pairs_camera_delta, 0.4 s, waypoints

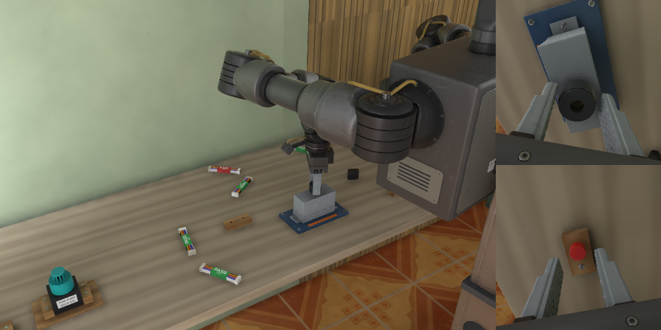R 453 37 1483, 3 86 51, -52 -42 74, 34. L 189 57 1375, 3 86 51, -2 -51 86, 44. Base. Camera 858, -3 -86 -51

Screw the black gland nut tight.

R: position x=+0 y=+0 z=+0 rotation rx=+0.0 ry=+0.0 rz=-0.1 | L: position x=+0 y=+0 z=+0 rotation rx=-1.8 ry=-48.8 rz=-28.3 | base forward=+0 left=+0 turn_left=+0.0
